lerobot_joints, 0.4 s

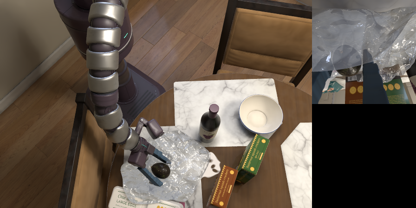R joints 5 29 28 13 49 15 -117, 640 -303 25, 55 20 -81, -34 94 1, 80. Torso joints 296. Camera 847 -491 1229, -31 28 -91, 77 63 -7
{"j1.pos": 4.6, "j2.pos": 28.7, "j3.pos": 27.7, "j4.pos": 13.2, "j5.pos": 49.3, "j6.pos": 14.8, "j7.pos": -117.5, "grip.pos": 69, "t1.pos": 296.2}

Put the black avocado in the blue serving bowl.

{"j1.pos": 4.0, "j2.pos": 29.1, "j3.pos": 27.3, "j4.pos": 12.9, "j5.pos": 51.0, "j6.pos": 14.9, "j7.pos": -117.1, "grip.pos": 69, "t1.pos": 296.3}
